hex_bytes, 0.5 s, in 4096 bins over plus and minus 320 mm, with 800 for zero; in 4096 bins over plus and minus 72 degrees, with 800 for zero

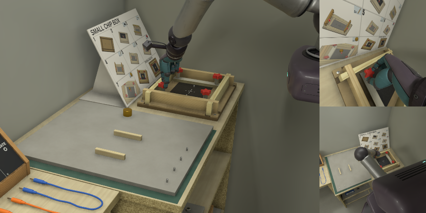R 43 558 1456, 1 100 0, -21 0 98, 9, tips 17 30 124, 15 63 125, 7 45 62, -10 43 56, -22 42 51. Base. Camera 630, 2 41 91, 100 -4 0

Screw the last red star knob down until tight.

8087EE7F87FE7FFB01FF17F88047FD800800800800800800800800800800800800800800800
